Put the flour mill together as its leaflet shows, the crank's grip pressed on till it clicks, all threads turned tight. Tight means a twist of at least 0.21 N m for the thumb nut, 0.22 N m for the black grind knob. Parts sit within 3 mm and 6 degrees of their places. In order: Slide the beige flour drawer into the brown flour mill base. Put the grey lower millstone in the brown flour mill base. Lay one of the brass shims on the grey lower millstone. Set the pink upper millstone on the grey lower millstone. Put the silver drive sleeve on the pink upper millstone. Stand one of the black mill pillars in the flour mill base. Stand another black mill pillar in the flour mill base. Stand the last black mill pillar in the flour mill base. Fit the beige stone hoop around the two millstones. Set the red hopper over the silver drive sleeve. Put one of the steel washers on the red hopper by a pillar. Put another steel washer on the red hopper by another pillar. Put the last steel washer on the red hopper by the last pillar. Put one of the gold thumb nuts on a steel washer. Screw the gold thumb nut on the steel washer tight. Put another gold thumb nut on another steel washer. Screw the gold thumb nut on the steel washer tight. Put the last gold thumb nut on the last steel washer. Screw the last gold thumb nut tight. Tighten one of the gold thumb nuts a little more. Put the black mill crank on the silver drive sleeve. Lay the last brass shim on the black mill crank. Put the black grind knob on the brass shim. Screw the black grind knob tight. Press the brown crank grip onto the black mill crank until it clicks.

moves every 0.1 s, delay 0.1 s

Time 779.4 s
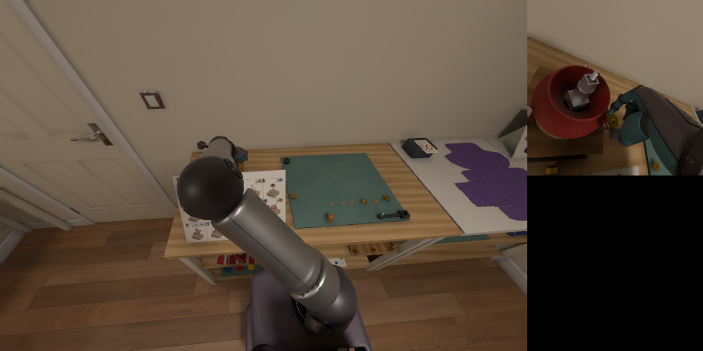C550 R463649394500600501529500596009t508530624i523563625m507545569r490541562l478541556e477555291

Rt510513496
Rt504500500i497501500
Rt502497500i499503500
Rt501495500i499505500
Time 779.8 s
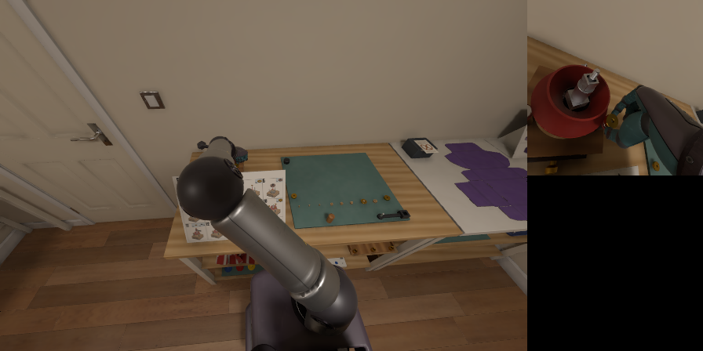C550 R463649394500600501529500596012t516528624i516565625m507545569r490541562l478541556e476555291

Rt498496500i501503500
Rt491499500i508501500
Rt485504500i514496500
Rt483508500i515493500
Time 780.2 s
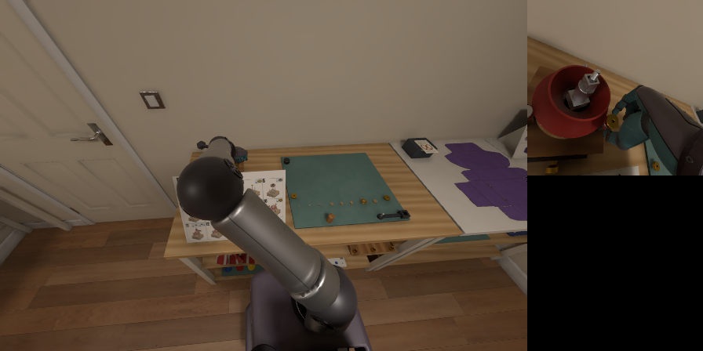C550 R463649394499600501529500596019t514523624i517569625m507545569r490541562l478541556e477555291

Rt490509499i510492499
Rt499510499i501490498
Rt508512498i495488497
Rt510512499i492488497
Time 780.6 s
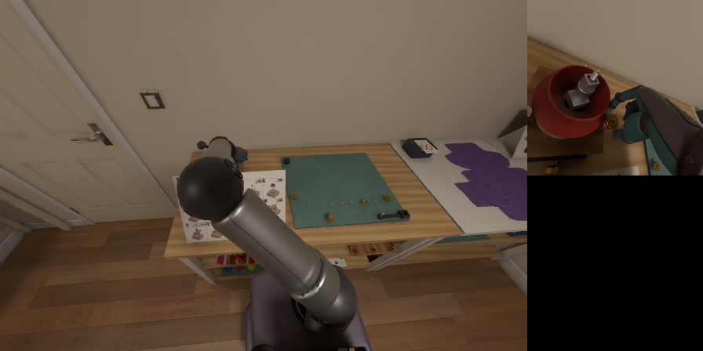C550 R463649394500600501529500596005t499532624i532560625m507545569r490541562l478541556e477555291

Rt511507500i494491498
Ri494491497
Rt511507498i494492496
R501500499t512507498i493492496
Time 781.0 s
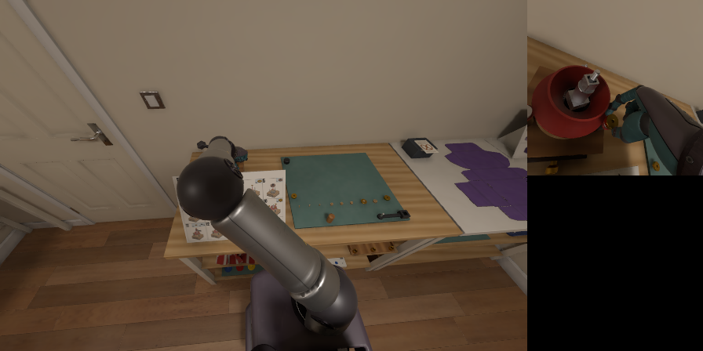C550 R463649394499600501529500596004t502533624i529559625m507545569r490541562l478541556e477555291

Rt513508497i492491496
Rt513510497i493490496
Rt513511496i494489496
Rt511513496i495488496
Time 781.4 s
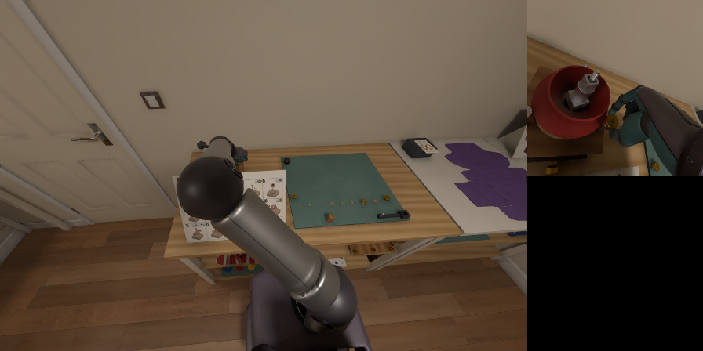C550 R463649394499600501529500596011t509528624i520564625m507545569r490541562l478541556e477555291

Rt509514496
Rt504499500i498502500
Rt502496500i499505500
Rt501496500i500505500
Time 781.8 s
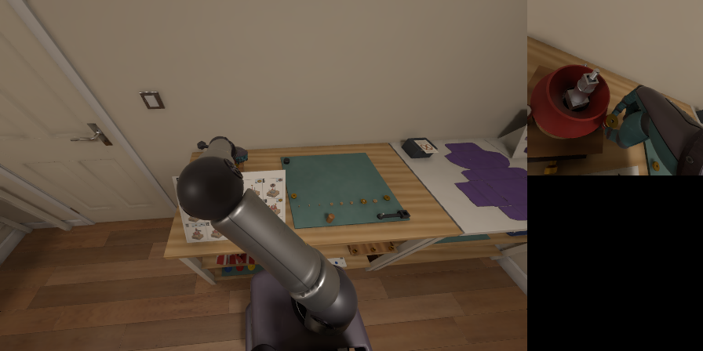C550 R463649394500600501529500596013t515527624i515565625m507545569r490541562l478541556e476555291

Rt495498500i505502500
Rt487502500i512498500
Rt483506500i516494500
Rt487508500i513492500
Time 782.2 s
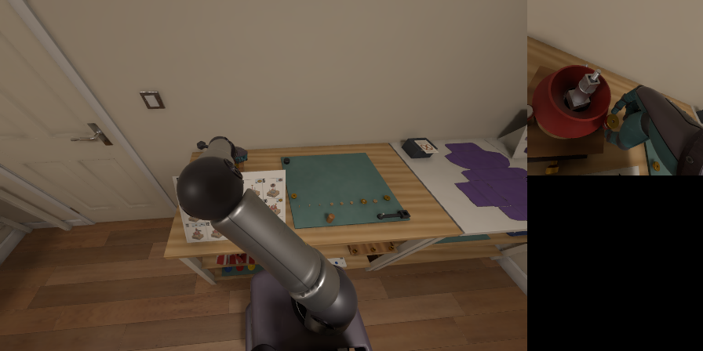C550 R463649394500600501529500596018t511524624i520569625m507545569r490541562l478541556e477555291

Rt496509499i505491499
Rt505512499i497489498
Rt509513498i492487496
Rt510508499i493491497
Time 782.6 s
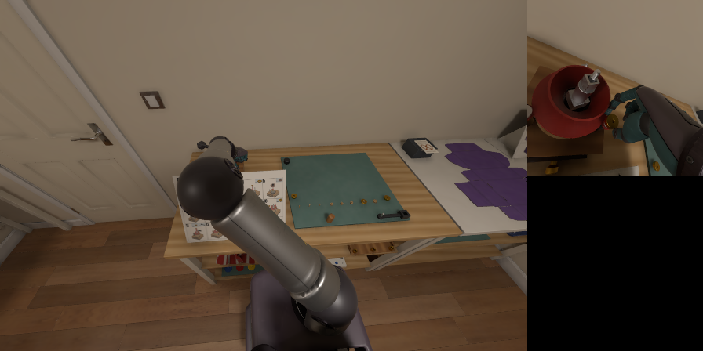C550 R463649394500600501529500596003t501534624i531559625m507545569r490541562l478541556e476555291

Rt510507499
Rt511506499i494492497
Rt511507498i494492496
Rt512508497i493492496
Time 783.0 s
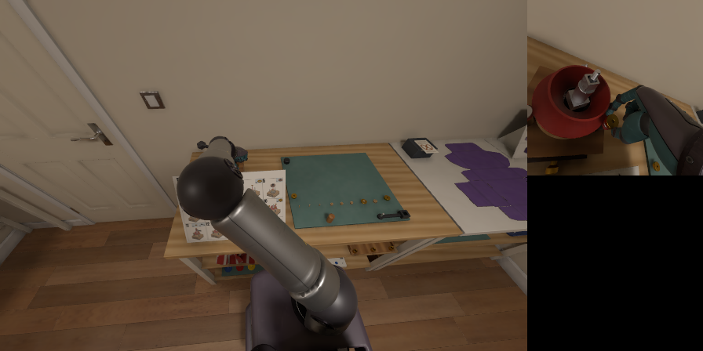C550 R463649394499600501529500596005t504532624i527560625m507545569r490541562l478541556e477555291

Rt512509497i493491496
Rt512511496i494490496
Rt511512496i495489496
Rt509513496
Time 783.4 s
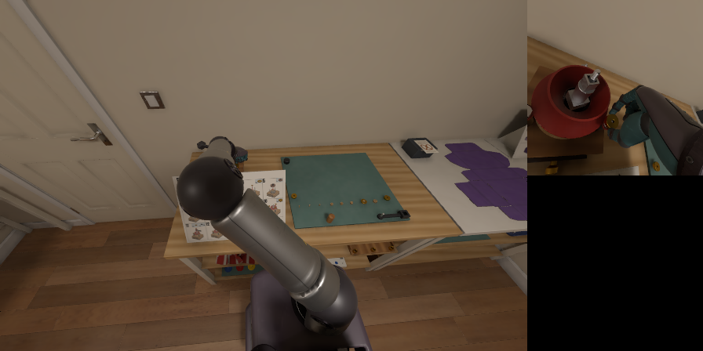C550 R463649394500600501529500596011t511528624i520564625m507545569r490541562l478541556e477555291

Rt504499500i497501500
Rt502497500i498504500
Rt501496500i499505500
Rt497497500i503503500
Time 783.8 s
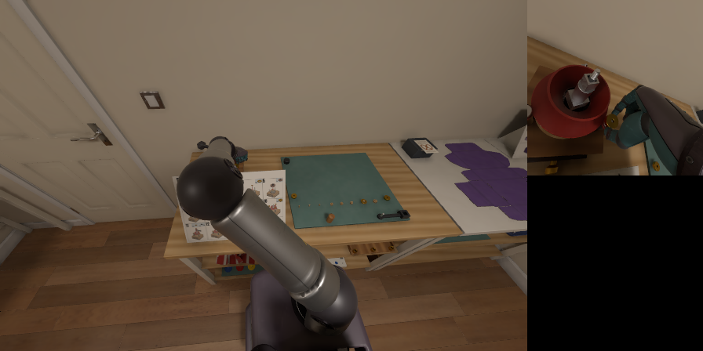C550 R463649394500600501529500596014t516526624i515566625m507545569r490541562l478541556e476555291

Rt489500500i509500500
Rt484504500i515495500
Rt484508500i514493500
Rt492509500i508492500
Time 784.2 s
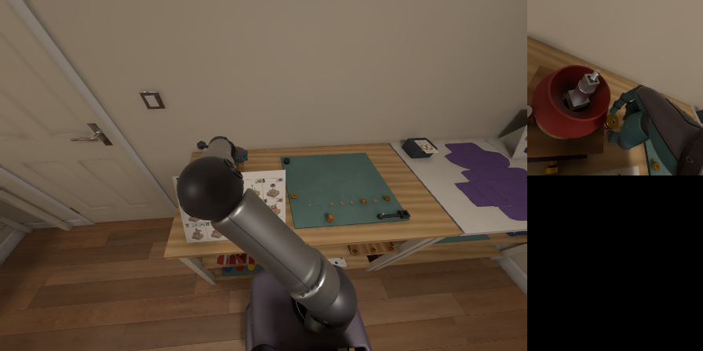C550 R463649394499600501529500596017t507525624i524568625m507545569r490541562l478541556e477555291

Rt501511499i499490498
Rt509513499i494487497
Rt510512498i493488496
Rt511507499i494491497
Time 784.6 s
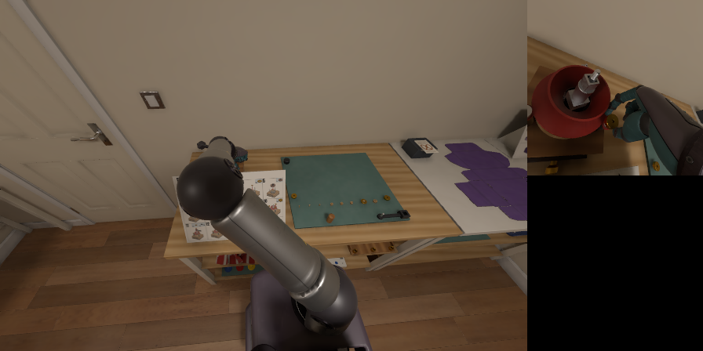C550 R463649394500600501529500596002t500535624i530559625m507545569r490541562l478541556e477555291

Rt512506499i494492497
Ri493492497
Rt512508498i493491496
Rt512509497i492491496
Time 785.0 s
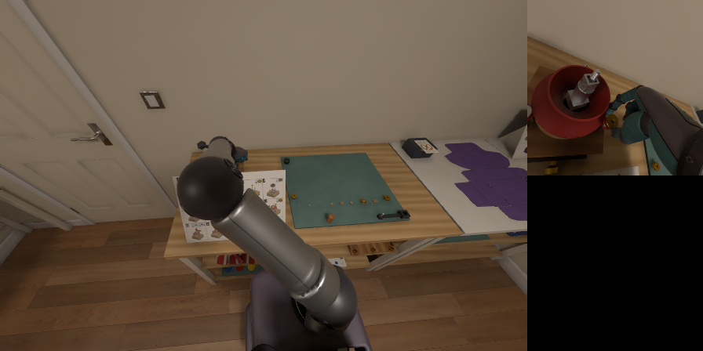C550 R463649394499600501529500596006t504532624i527560625m507545569r490541562l478541556e477555291

Rt512510496i493490496
Rt512512496i494489496
Rt510513496
hold
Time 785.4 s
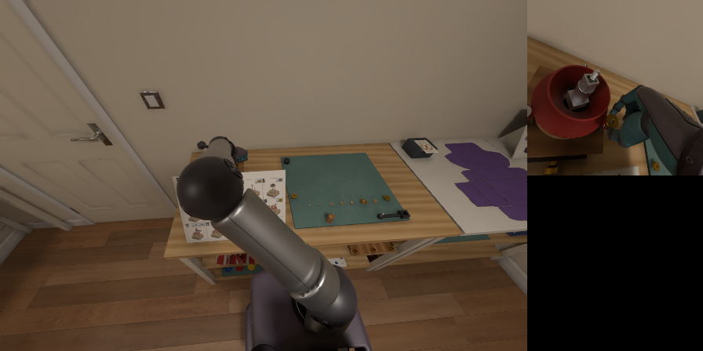C550 R463649394500600501529500596011t512528624i518564625m507545569r490541562l478541556e476555291

Rt503498500i498503500
Rt501495499i498505500
Rt500495500i500505500
Rt492498500i506502500
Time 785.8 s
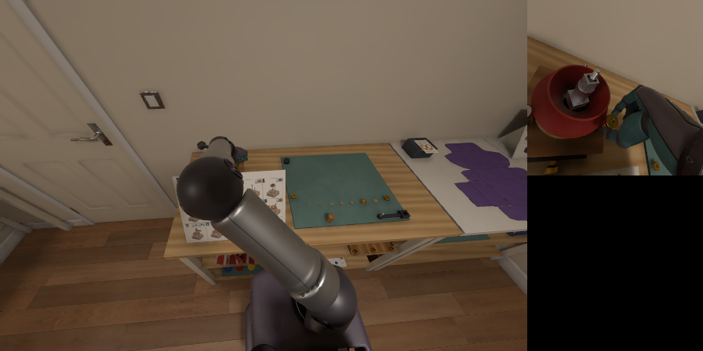C550 R463649394500600501529500596015t516526624i515567625m507545569r490541562l478541556e476555291

Rt486503500i513498500
Rt483507500i516493500
Rt488509500i511492500
Rt498510500i503490499
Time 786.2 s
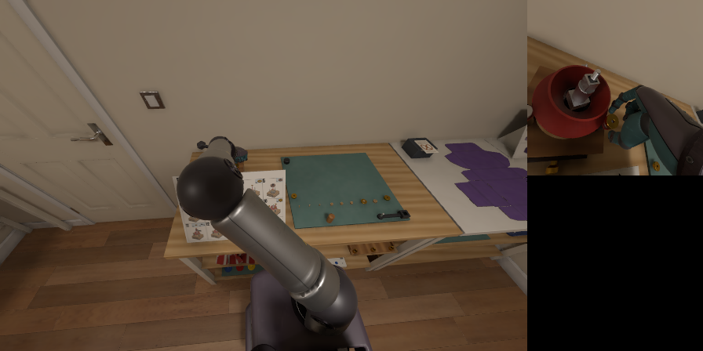C550 R463649394499600501529500596015t504526624i527567626m507545569r490541562l478541556e476555291

Rt506512499i495488497
Rt510513498i492487496
Rt511507499i494491497
Ri494491497
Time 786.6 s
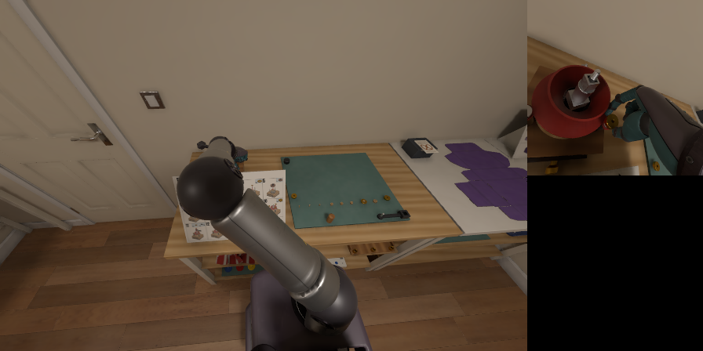C550 R463649394499600501529500596002t501534624i530559625m507545569r490541562l478541556e476555291

Rt511507499i494492497
Rt512508498i493492496
Rt513508497i493491496
Rt513510497i493490496
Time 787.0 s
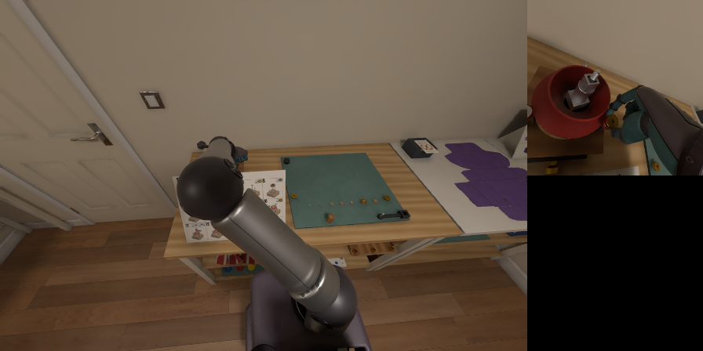C550 R463649394499600501529500596007t504532624i526561626m507545569r490541562l478541556e477555291

Rt513511496i494489496
Ri495488496
Rt509514496
Rt504500500i497501500
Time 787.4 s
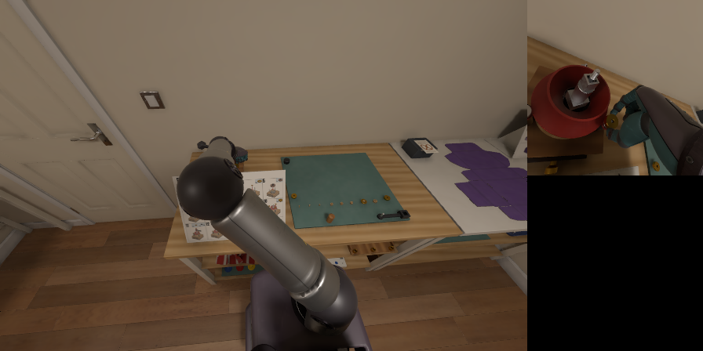C550 R463649394500600501529500596012t514527624i516564625m507545569r490541562l478541556e476555291

R500499499t503496500i499504500
Ri500505500
Rt496497499i504503499
Rt488501500i511499500
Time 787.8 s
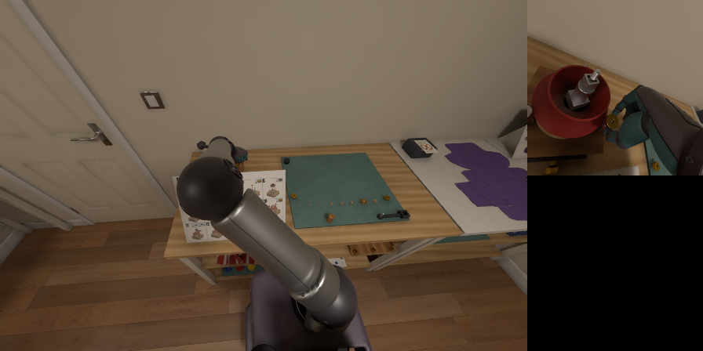C550 R463649394499600501529499596017t517524624i515568625m507545569r490541562l478541556e476555291

Rt483505500i515495500
Rt485508500i514492500
Rt494509499i506491499
Rt503511499i498489498
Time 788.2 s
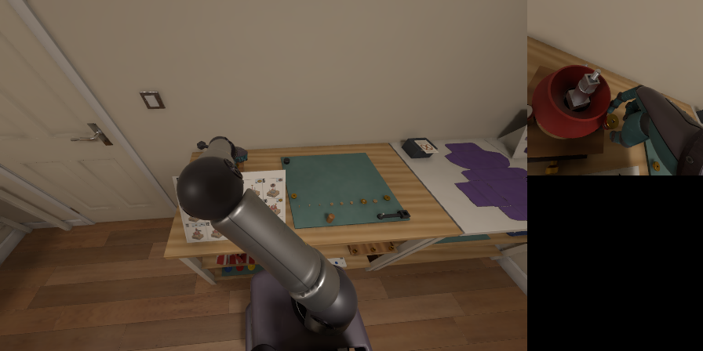C550 R463649394499600501529500596013t501527624i530565625m507545569r490541562l478541556e476555291

Rt510513499i493487497
Rt511508500i493491498
Ri494492497
Rt511507499i494492497
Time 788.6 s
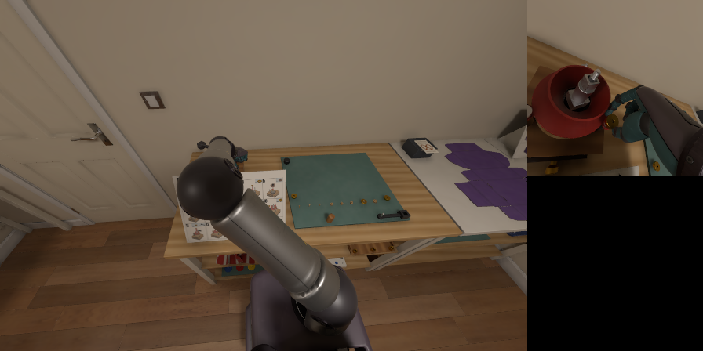C550 R463649394499600501529500596002t502534624i529558625m507545569r490541562l478541556e476555291

Rt511508498i494492496
Rt512508497i493492496
Rt513509497i493491496
Rt512510496i493490496
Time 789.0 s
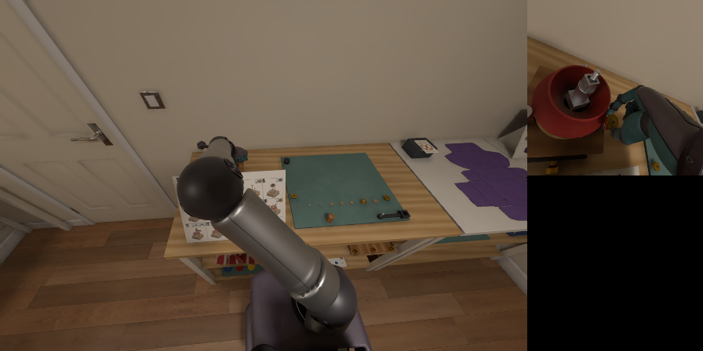C550 R463649394499600501529500596008t506531624i524562625m507545569r490541562l478541556e477555291

Rt512511496i494489496
hold
Rt506500500i497501500
Rt504497500i498504500
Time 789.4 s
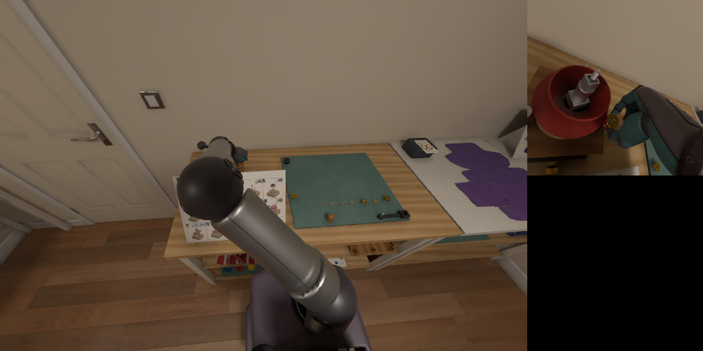C550 R463649394500600501529500596012t513528624i516564625m507545569r490541562l478541556e477555291

Rt504496500i499505500
Rt499496500i501504500
Rt491499500i508501500
Rt485503500i514496500
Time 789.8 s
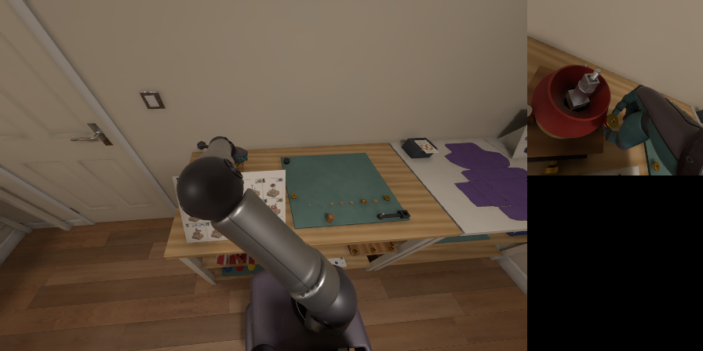C550 R463649394500600501529500596019t516524624i516569625m507545569r490541562l478541556e476555291

Rt483508500i515492500
Rt490509500i510492500
Rt499511500i501490499
Rt508512499i495488497
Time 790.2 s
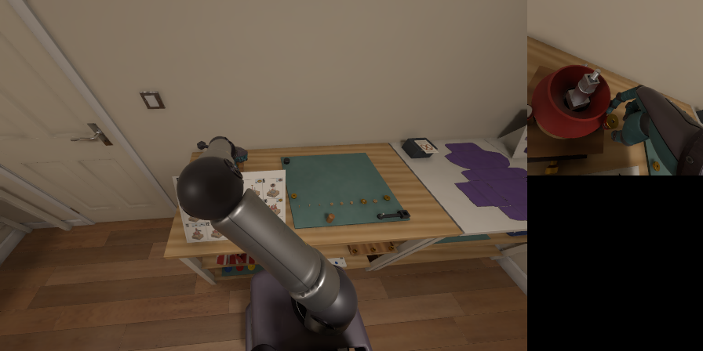C550 R463649394500600501529500596010t499529624i531563626m507545569r490541562l478541556e476555291

Rt510512498i492487496
Rt511507499i494491497
Ri494492497
Rt512507498i494492496
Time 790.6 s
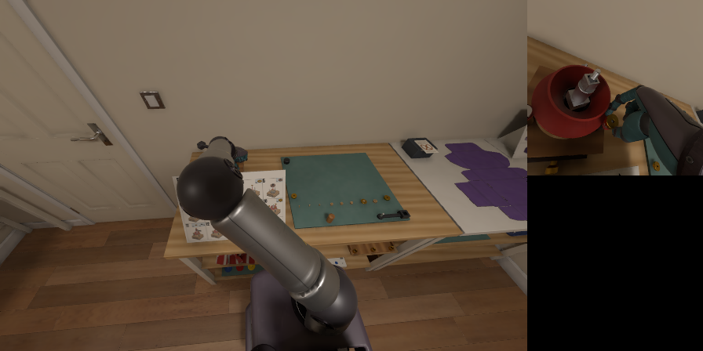C550 R463649394499600501529500596002t501534624i529559625m507545569r490541562l478541556e476555291

Rt512507498i493492496
Rt514507497i493492496
Rt514508497i492491496
Rt514510497i493490496
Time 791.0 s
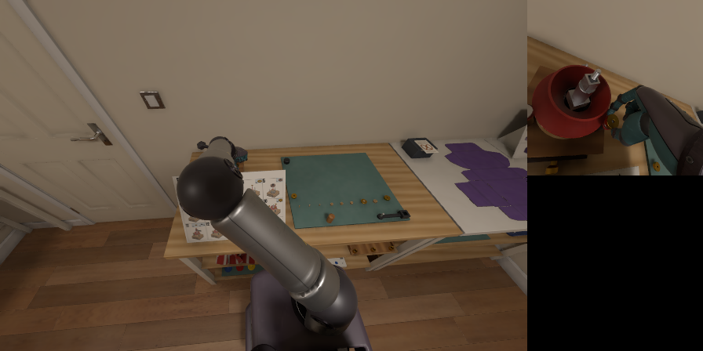C550 R463649394499600501529500596007t505531623i524562625m507545569r490541562l478541556e477555291

Rt514511497
hold
Rt507509498i499491498
Rt506501499i498499499
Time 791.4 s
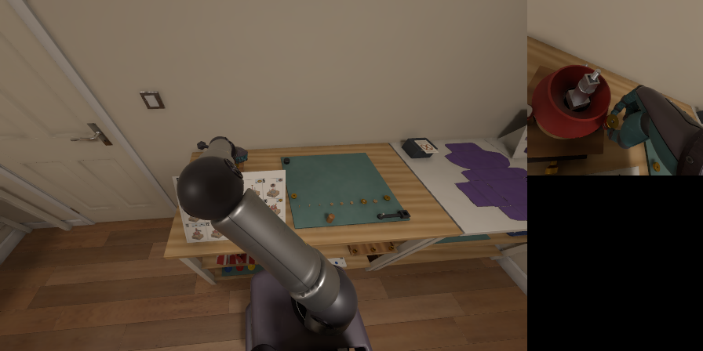C550 R463649394499600501529500596011t511528624i517564625m507545569r490541562l478541556e477555291

Rt506495500i498505500
hold
hold
Rt499498500
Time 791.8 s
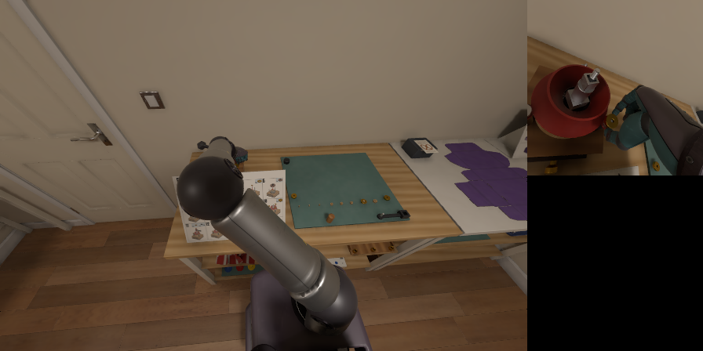C550 R463649394499600501529500596017t516525624i515568625m507545569r490541562l478541556e476555291

Ri501501500
Rt500501500i500499500
Rt500501500i500501500m500500502r500500501
Rt499500501m499499504r500500502l501498503
Ri500501500
R503496499t499496500i500504500m500499503r500500502
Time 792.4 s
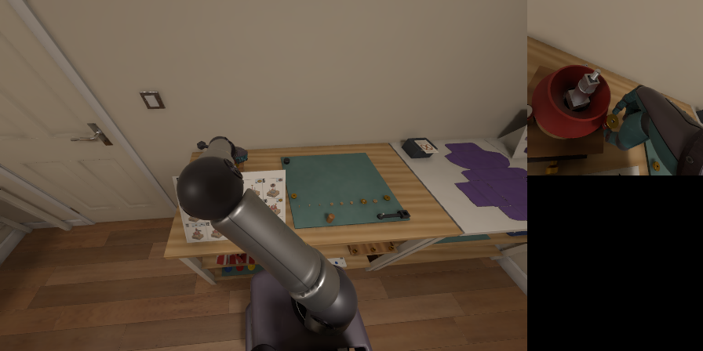C550 R463649394500600501529500596019t516523624i515570625m506544572r490541564l479540558e476555291

R509487498t500497500r500500502l500500501
R521480496500501500500m500500501
R540481494
R556486492500502500500
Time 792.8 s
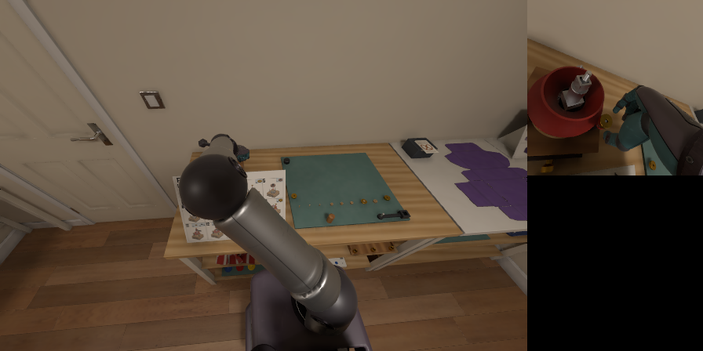C550 R468645393500600501530500595024t515520624i515574625m506544574r490541566l478539559e480551289

R567492491500503500500
R570494491500503500500
R571495490500503500500
R571496490500503500500
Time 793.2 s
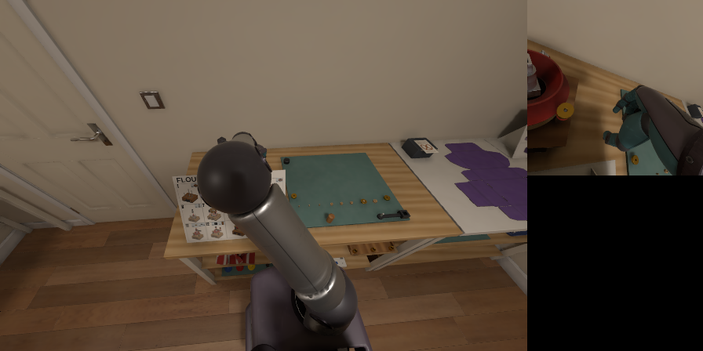C550 R487643391499600501532500595024t515520624i515574625m506544574r490541566l478539559e487546289

R572498490500503500500
R572500490500503500500
R572502490500503500500
R571505490500503499500
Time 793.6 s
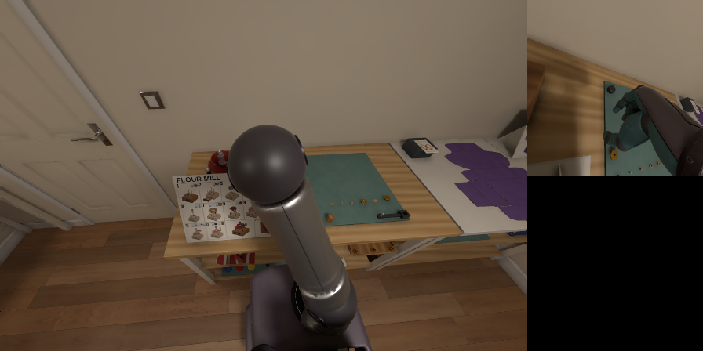C549 R516644388499600501536500593024t515520624i515574625m506544574r490541566l478539559e503541289

R570507490500503499500
R570509490500503499500
R570511490500503500500
R571513490500503500500
